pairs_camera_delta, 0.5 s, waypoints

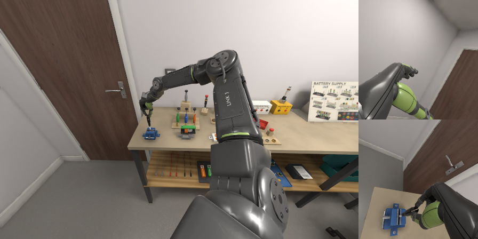R -184 -29 699, -1 81 58, -88 -29 39, 4, tips 16 33 124, 16 61 125, 6 45 64, -10 43 57, -22 41 52. L -477 88 -23, -25 -41 87, 90 23 37, 96, tips 15 12 123, 21 -106 124, 4 -106 125, -13 -107 122, -28 -104 102. Base. Head -53 35. Camera 1394, 0 -82 -57

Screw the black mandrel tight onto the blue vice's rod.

R: position x=+0 y=+1 z=+0 rotation rx=-0.5 ry=+0.4 rz=-0.4 grip=-4 thumb thumb_x=-13 thumb_y=+4 thumb_z=+0 index index_x=+12 index_y=-3 index_z=+0 middle middle_x=+0 middle_y=+0 middle_z=+4 ring ring_x=+0 ring_y=-1 ring_z=+3 little little_x=+1 little_y=-1 little_z=+3 | L: position x=+0 y=+0 z=+0 rotation rx=+0.0 ry=+0.0 rz=+0.0 | base forward=+0 left=+0 turn_left=+0.0 | head pan=+0.1 tilt=+0.0
